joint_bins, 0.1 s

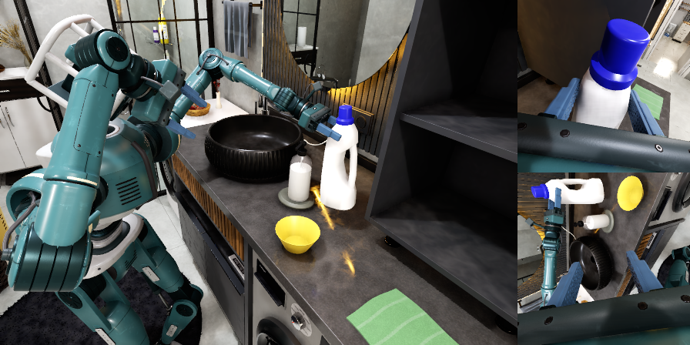R joints 113 39 -45 106 -68 94 101, 343 -79 1388, 37 63 -68, -12 -69 -71, 62. L joints -32 139 25 94 -105 0 56, 655 256 1252, 89 -35 -29, -37 -93 1, 65. Torso joints 418. Camera 612 -641 1621, -20 84 -51, 97 24 1

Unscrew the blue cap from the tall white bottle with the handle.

135 121 119 118 131 136 149 143 131 125 134 137 135 133 119 127 128
